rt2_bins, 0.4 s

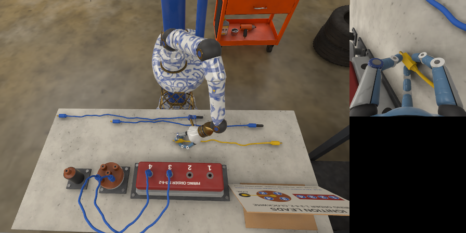R 504 45 18, -1 -71 -71, 0 71 -71, 23, tips 0 -21 147, 19 8 146, -16 7 146. Base. Camera 965 66 1014, -52 -5 -85, -3 100 -3

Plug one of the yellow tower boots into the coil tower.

0 128 128 134 128 128 128 246 128 131 127 125 126 126 131 125 126 128 128 128
